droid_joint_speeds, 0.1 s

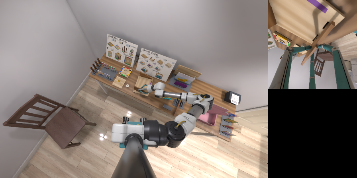R joints 62 52 -109 114 56 -23 -93, 470 -43 90, 16 62 -77, -97 25 0, 14, tips 0 -9 199, 13 8 199, -14 7 199. Torso joints 536. Base. Camera 31 -6 1235, 36 3 -93, 6 -100 0

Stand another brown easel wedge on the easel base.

[-0.32, 0.02, 0.15, -0.07, -0.52, 0.08, 0.17, 1.00, 0.000, 0.000, 0.000, 0.000, 0.000, 0.000, 0.000, 0.000, 0.000, 0.000, 0.000, 0.000, 0.00]
